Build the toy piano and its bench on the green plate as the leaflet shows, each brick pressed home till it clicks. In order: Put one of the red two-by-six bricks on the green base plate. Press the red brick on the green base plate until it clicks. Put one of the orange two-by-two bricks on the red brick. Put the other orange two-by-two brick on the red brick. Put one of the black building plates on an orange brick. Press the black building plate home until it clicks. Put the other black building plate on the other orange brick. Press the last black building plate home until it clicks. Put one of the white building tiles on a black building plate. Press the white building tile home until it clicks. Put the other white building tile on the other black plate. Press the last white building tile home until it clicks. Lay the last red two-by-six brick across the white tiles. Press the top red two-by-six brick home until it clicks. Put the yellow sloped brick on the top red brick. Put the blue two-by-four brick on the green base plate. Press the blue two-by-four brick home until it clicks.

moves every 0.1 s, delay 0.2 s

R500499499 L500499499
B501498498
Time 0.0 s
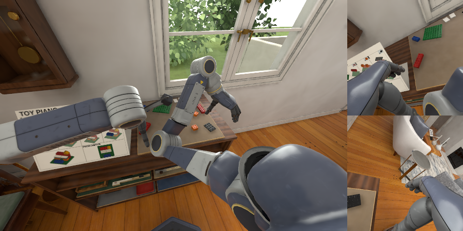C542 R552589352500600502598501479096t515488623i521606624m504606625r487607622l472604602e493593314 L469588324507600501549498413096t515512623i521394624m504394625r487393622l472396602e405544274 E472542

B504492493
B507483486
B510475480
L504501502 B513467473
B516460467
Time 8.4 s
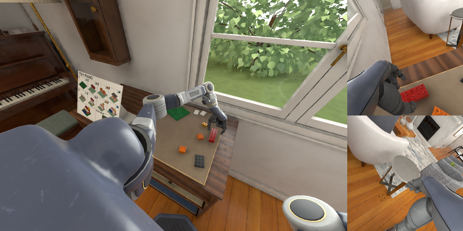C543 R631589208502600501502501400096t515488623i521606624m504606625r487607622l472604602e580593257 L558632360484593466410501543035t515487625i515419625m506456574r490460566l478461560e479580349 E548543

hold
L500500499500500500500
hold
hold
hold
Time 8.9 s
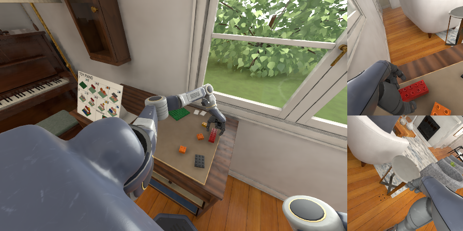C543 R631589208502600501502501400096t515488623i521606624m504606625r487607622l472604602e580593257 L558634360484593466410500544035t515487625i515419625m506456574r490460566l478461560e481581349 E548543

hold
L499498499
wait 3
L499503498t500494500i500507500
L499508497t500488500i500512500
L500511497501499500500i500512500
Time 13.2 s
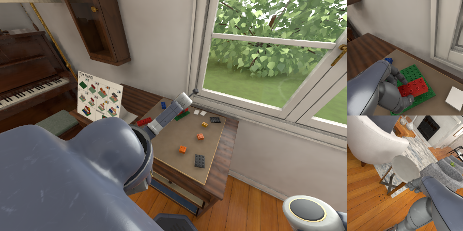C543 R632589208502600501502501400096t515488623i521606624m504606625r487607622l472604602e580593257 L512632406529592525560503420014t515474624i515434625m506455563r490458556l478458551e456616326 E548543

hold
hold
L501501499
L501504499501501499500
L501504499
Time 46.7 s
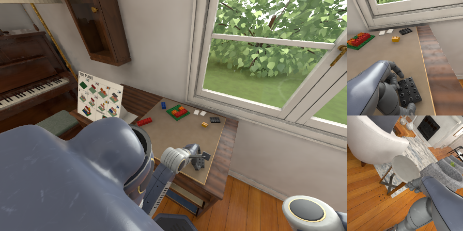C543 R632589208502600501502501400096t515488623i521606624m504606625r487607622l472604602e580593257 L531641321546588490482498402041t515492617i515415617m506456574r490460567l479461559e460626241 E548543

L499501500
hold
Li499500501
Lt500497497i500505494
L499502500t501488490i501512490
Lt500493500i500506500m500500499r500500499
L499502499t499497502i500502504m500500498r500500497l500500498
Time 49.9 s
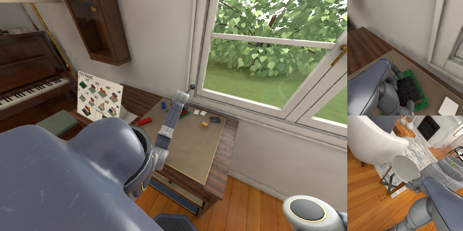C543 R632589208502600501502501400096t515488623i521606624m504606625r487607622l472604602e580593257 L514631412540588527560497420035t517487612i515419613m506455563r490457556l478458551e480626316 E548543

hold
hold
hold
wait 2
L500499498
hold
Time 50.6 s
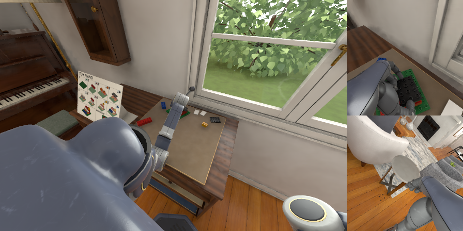C543 R632589208502600501502501400096t515488623i521606624m504606625r487607622l472604602e580593257 L513633414539587529562498421035t517487612i515419613m506455563r490457556l478458551e480626315 E548543

hold
L500499499
hold
L500500499
L500502500501502500500t499482496i503518495r499500499
L500503499502503500500
L499504499
L499502499500500500500
L498501498
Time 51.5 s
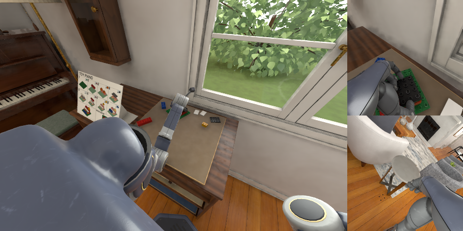C543 R632589208502600501502501400096t515488623i521606624m504606625r487607622l472604602e580593257 L514635413540587529560499420035t516487612i515419613m506455563r490457556l478458551e479627314 E548543

L499500497
L501500498
L503500499
L503500501
L500500502
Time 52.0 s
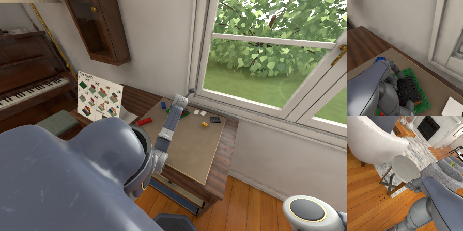C543 R632589208502600501502501400096t515488623i521606624m504606625r487607622l472604602e580593257 L513635413540587529560499420035t515487612i516419613m506455563r489457556l478458551e479627313 E548543

L497500501
Lt502482496
L499499498
L500501498
L500503498
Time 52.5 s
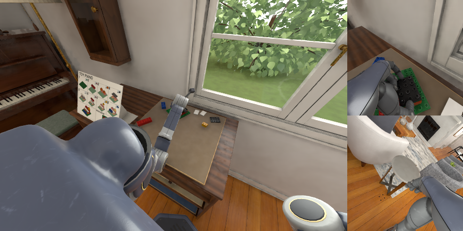C543 R632589208502600501502501400096t515488623i521606624m504606625r487607622l472604602e580593257 L514636414540587529560499420035t515487612i516419613m506455563r489457556l478458551e479627314 E548543

L500506498499500500500
L500508498
L501509498498500500500
hold
L501506499
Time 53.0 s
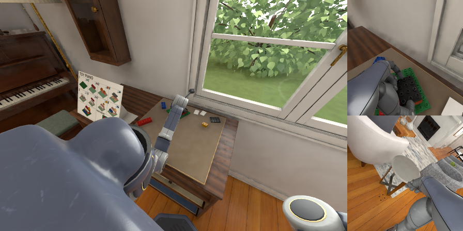C543 R632589208502600501502501400096t515488623i521606624m504606625r487607622l472604602e580593257 L514636414540587529560499420035t517487612i516419613m506455563r489457556l478458551e479627314 E548543

L500502499500500500500
L500500499
hold
hold
L500499499t500487498i501514496
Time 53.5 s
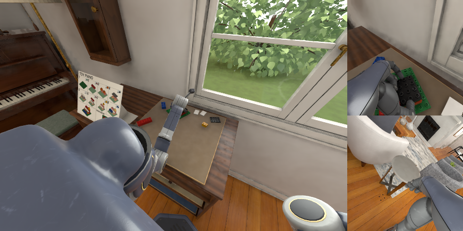C543 R632589208502600501502501400096t515488623i521606624m504606625r487607622l472604602e580593257 L514636414540587529559499419035t517487611i516419613m506455563r489457556l478458551e479627313 E548543

Lt500495500i500505499
L500498499t500501501i500499501
L500496499t500501503i500498504
L500488500499500501500t501504506i501498506
L499481503498500504500t500505508i500496508m500500501r500500501
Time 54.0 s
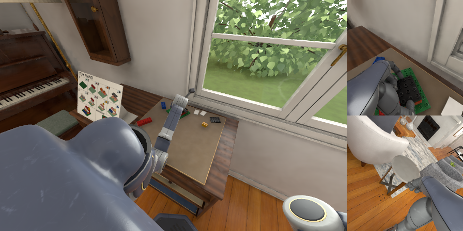C543 R632589208502600501502501400096t515488623i521606624m504606625r487607622l472604602e580593257 L514636413540587528559499420036t517488612i515418613m506455563r489457556l478458551e479627313 E548543

L496484509493500512500t500509509i500491509m500501505r501502503l500500503
L493490514487500518500t500512506i500488506m500500506r500502506l501502505
L492495516485500520500t499509504m500500506r500501504l501503504
L493499515486500520500t501504501i500496500m500500506r500500502l501502504e510465533
L494502511490500516500t500502500m500501505r500500502l501501504
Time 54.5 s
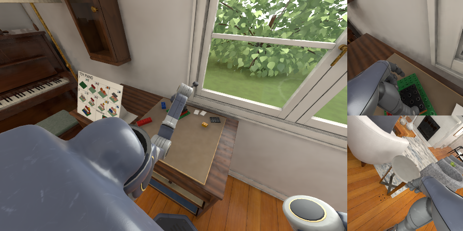C543 R632589208502600501502501400096t515488623i521606624m504606625r487607622l472604602e580593257 L511629418521597515559499420055t517500624i515405625m506456568r490459560l478460555e482619325 E548543

L495504507493500511500t498501499l500500503
L497505502t498501500r500500502l500500502
L499504500m500500501r500500502
L499508499500500501500r500500502
L498514498500500503500r500500502
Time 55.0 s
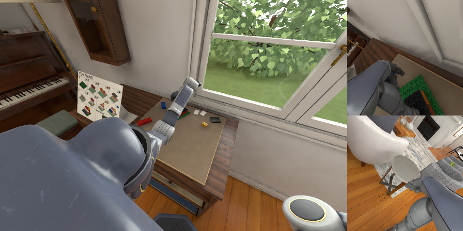C543 R631589208502600501502501400096t515488623i521606624m504606625r487607622l472604602e580593257 L508632422500600500559500420059t515504624i515403625m506457574r490459563l478461559e486607336 E548543

L498519497500500503500
L498524497500500504500
L498528497
L497532496500500505500t499496501
Lt499495501
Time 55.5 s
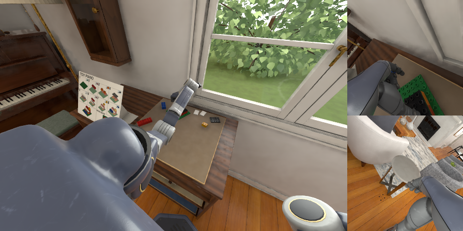C543 R632589209502600501502501400096t515488623i521606624m504606625r487607622l472604602e580593258 L507633424498600501559502420062t516507624i515403625m506457574r490459566l478461560e487607337 E548543

L497531495t499493501
L498524496501499503500t499493502
L498515496501499502500t499492502
L499506497502500501500
L499498498503500500500
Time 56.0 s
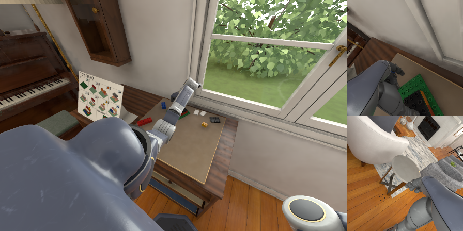C543 R632589209502600501502501400096t515488623i521606624m504606625r487607622l472604602e580593258 L508633424499600498560499420061t514505624i515403625m506457574r490459566l478461560e487605338 E548543

L499493498
L498488498t501496501
L499482498t501501500
L500480499t501503499
L500486499t500504499
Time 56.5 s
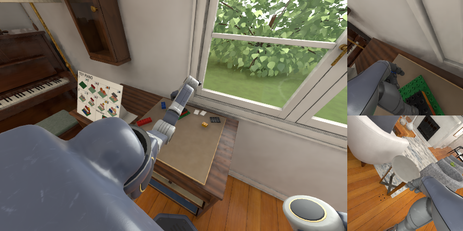C543 R631589208502600501502501400096t515488623i521606624m504606625r487607622l472604602e580592257 L507630422500600500560500420055t514499625i515403625m506457574r490459566l478461560e487606336 E548543

hold
hold
Lt500501500
hold
R500495499e500495500 L500494499e499493501
R500487499e500487500 L500486499e499485501
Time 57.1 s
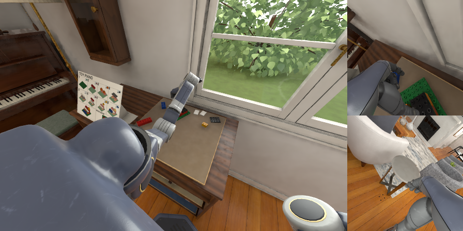C543 R631589208502600501502501400096t515488623i521606624m504606625r487607622l472604602e580593257 L508625422500600500560500420059t515504624i515403625m506457574r490459566l478461560e487604337 E548543

R499480498e500481500 L499479498e500479501
R499479498e500480500 L499479498e500478500
R500484498e499483500 L500483499e501481500
R500492499 L500491499e501489500
hold
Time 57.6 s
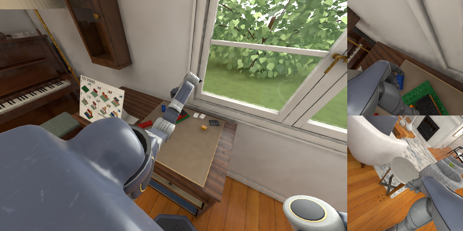C543 R631588208502600501502501400096t515488623i521606624m504606625r487607622l472604602e580593257 L507625422500600500560500420059t515504624i515403625m506457574r490459566l478461560e487605337 E548543

hold
hold
hold
L503500494503494500500t500499500i499503500
L507504490506487500500t500492499i499511495
L513508485508480500500t501489494i500509496
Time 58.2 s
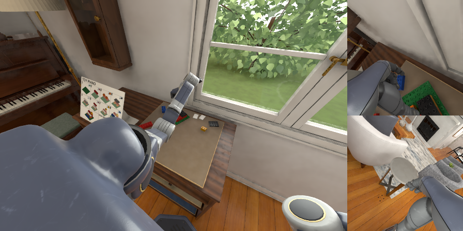C543 R631589208502600501502501400096t515488623i521606624m504606625r487607622l472604602e580593257 L507626422500600500560500420059t515504624i515403625m506457574r490459566l478461560e487604337 E548543

L516510481511474499500t500490493i500507494
L517512479513471498500t501494500i501506497m500500499
L518512479514469497500t500503503i500501497m500499500
L518512478514469495500t500500497i500499499m500499500
L518512478514470493500t501500495m500500501
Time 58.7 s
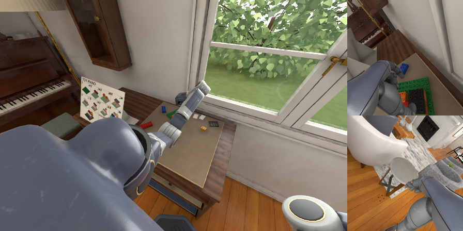C543 R631589208502600501502501400096t515488623i521606624m504606625r487607622l472604602e580593257 L514630415498598518587511451040t515492620i515416619m506457574r490459566l478461560e494608332 E548543

L517512480514471492500t498499496
L515511482513474492500t499500499
L511508485511480493500t499500499
L508505489508486494500
L504503494
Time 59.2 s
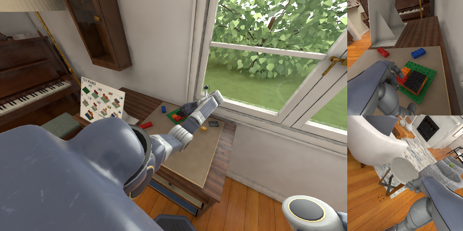C543 R631589208502600501502501400096t515488623i521606624m504606625r487607622l472604602e580593257 L524637405493591541600505508042t515492618i515415618m506456575r490459566l478461560e506606328 E548543

L500500498501498499500
hold
L499499499
B500500499
B500500489
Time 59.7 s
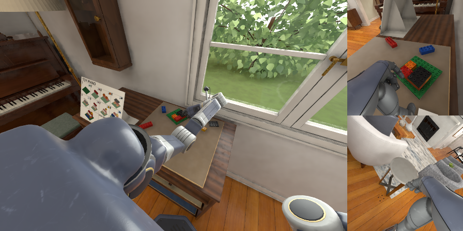C543 R631589208502600501502501400096t515488623i521606624m504606625r487607622l472604602e580593257 L526639402492588547598498521041t515492617i515415618m506456575r490459566l478461560e508606326 E548543

B500500472
B500500456
L500498498500500500500 B500500446
B500500444
B500500449
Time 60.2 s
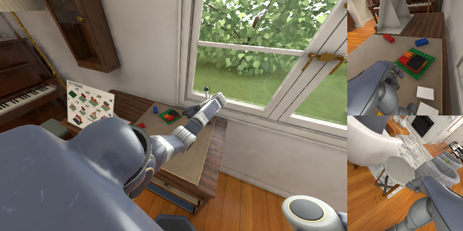C543 R631589208502600501502501400096t515488623i521606624m504606625r487607622l472604602e579593259 L526639402492588546598498521041t515492617i515415618m506456575r490459566l478461560e506606326 E548543

B500500462
B500500481
hold
hold
hold
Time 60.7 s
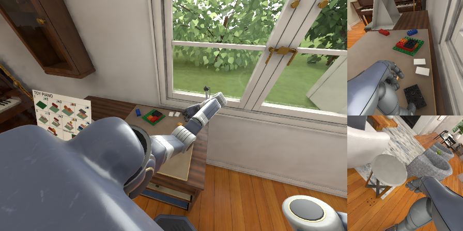C543 R631589208502600501502501400096t515488623i521606624m504606625r487607622l472604602e580593257 L526639403492588546598498521041t515492617i515415618m506456575r490459566l478461560e508606327 E548543

hold
hold
L500507502
L500517505
L501524506
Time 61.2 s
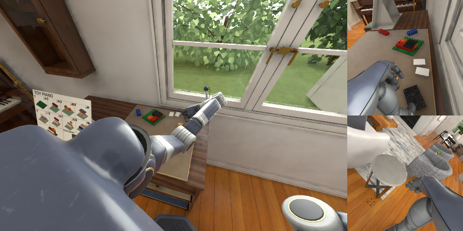C543 R631589208502600501502501400096t515488623i521606624m504606625r487607622l472604602e580593257 L526639403492588546598498521041t515492617i515415618m506456575r490459566l478461560e508606326 E548543

L501526504
L501521502
L500515500
L499508499
hold
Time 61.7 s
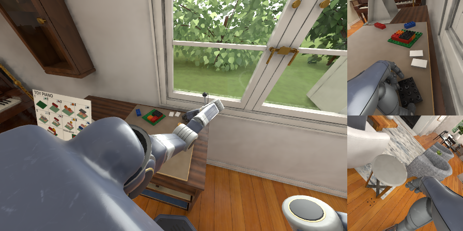C543 R631589208502600501502501400096t515488623i521606624m504606625r487607622l472604602e580593257 L527652405492588546598498521041t515492617i515415618m506456575r490459566l478461560e510604327 E548543

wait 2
Lt500497497i500504494
L499502499t502488490i501512490
L499502499t500495499i500504500m500500499
L499501498t499497502i500502504m500500497r500500499l501500498
L499502498t498497503i500505503r500500497
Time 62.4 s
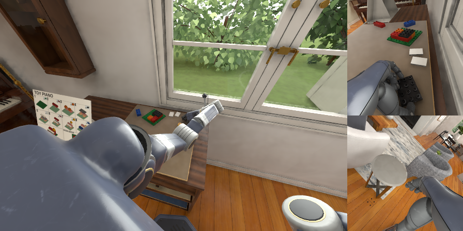C543 R631589208502600501502501400096t515488623i521606624m504606625r487607622l472604602e580593257 L527653406492588546598498521035t516488613i516419612m506456575r490459566l478461560e510604327 E548543

L499502499t499494497i500507497m500500497l501500497
L497494500499502500500t499493495i500508496m500500497r500500497
L492482500500503500500t500492496m500500497l500499498
L482473499501506499500t500491498i501509498m500500497r500499498
L473470497500509499500t500490498r500499498l500499498
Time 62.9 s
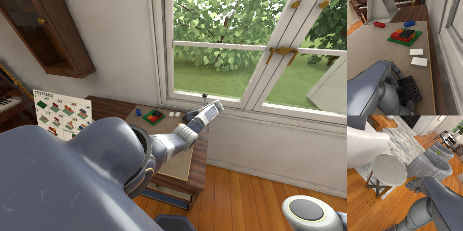C543 R632589208502600501502501400096t515488623i521606624m504606625r487607622l472604602e580593257 L527652405492588546598499520035t516488613i515419613m506456571r490459563l479461557e510604327 E548543

L464473497500513500500t500489498i502511497m500500498r500499498
L455477498500516500500
L449483497500518501500t501487498i502512497m500500498r500500499l500499499
L446488497500520501500
L446492497501520501500t501486498i501513497r500499498
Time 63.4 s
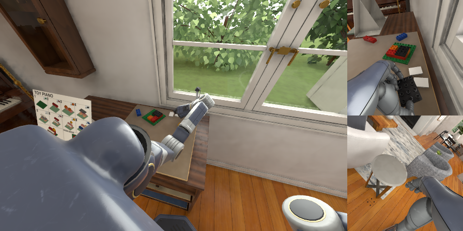C543 R631589208502600501502501400096t515488623i521606624m504606625r487607622l472604602e580593257 L511638405503588547600497499035t515488612i515419613m506456567r490458560l479460554e494619321 E548543

L446495497501520501500t501485497i502514496m500499499l500500499
L446499497501520500500
L446503497501520500500t501483497i502516496m500499499l500500499
L449508497501519500500
L453513498501517500500t501482496i502517495m500500498r499499499l500499499
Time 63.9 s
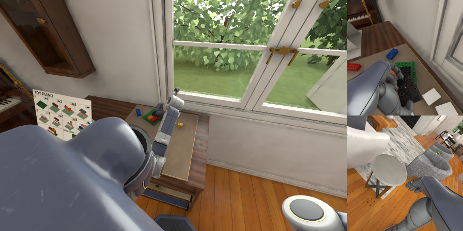C543 R632589208502600501502501400096t515488623i521606624m504606625r487607622l472604602e580593257 L482634403520588543592498461035t516488612i516419613m506455565r490458558l478459553e476630307 E548543

L463516498501513500500
L478518498501508500500
L490514498501504500500
hold
L499500499500500500500
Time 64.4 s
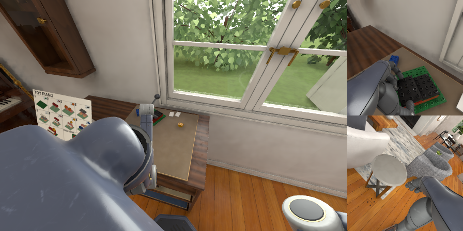C543 R632589208502600501502501400096t515488623i521606624m504606625r487607622l472604602e580593257 L461642402532587537578498437036t516488612i515419613m506455563r489457557l478458552e470634297 E548543

hold
hold
L501501500
L503503502500501501500
L503504501
L501503500
